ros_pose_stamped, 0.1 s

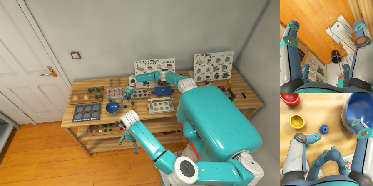R 404 -592 85, 41 25 -88, 46 -89 -4, 33, tips 0 -23 123, 61 0 123, 0 23 123, 17 0 79. L 467 -40 417, 0 0 -100, -1 -100 0, 126, tips 0 73 123, 73 0 123, 0 -73 123, -73 0 123. Base. Camera 500 306 1211, -16 -63 -76, -96 29 -4
right_pose: {position: {x: 0.4044, y: -0.5921, z: 0.0848}, orientation: {x: -0.943, y: -0.226, z: -0.233, w: 0.075}}
right_gripper: {position: 0.0326}
right_thumb: {thumb_x: 0.0000, thumb_y: -0.0231, thumb_z: 0.1230}
right_index: {index_x: 0.0613, index_y: 0.0000, index_z: 0.1231}
right_middle: {middle_x: 0.0000, middle_y: 0.0229, middle_z: 0.1229}
right_ring: {ring_x: 0.0171, ring_y: 0.0000, ring_z: 0.0790}
left_pose: {position: {x: 0.4671, y: -0.0397, z: 0.4168}, orientation: {x: -1.000, y: 0.006, z: -0.002, w: 0.001}}
left_gripper: {position: 0.1261}
left_thumb: {thumb_x: 0.0000, thumb_y: 0.0727, thumb_z: 0.1231}
left_index: {index_x: 0.0728, index_y: 0.0000, index_z: 0.1231}
left_middle: {middle_x: 0.0000, middle_y: -0.0728, middle_z: 0.1231}
left_ring: {ring_x: -0.0728, ring_y: 0.0000, ring_z: 0.1231}
base: {forward: 0.0000, left: 0.0000, turn_left: 0.000}

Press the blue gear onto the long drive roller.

right_pose: {position: {x: 0.4012, y: -0.5955, z: 0.0674}, orientation: {x: -0.932, y: -0.261, z: -0.243, w: 0.072}}
right_gripper: {position: 0.0327}
right_thumb: {thumb_x: 0.0000, thumb_y: -0.0229, thumb_z: 0.1229}
right_index: {index_x: 0.0613, index_y: 0.0000, index_z: 0.1235}
right_middle: {middle_x: 0.0000, middle_y: 0.0227, middle_z: 0.1228}
right_ring: {ring_x: 0.0170, ring_y: 0.0000, ring_z: 0.0790}
left_pose: {position: {x: 0.4677, y: -0.0398, z: 0.4166}, orientation: {x: -1.000, y: 0.006, z: -0.001, w: 0.001}}
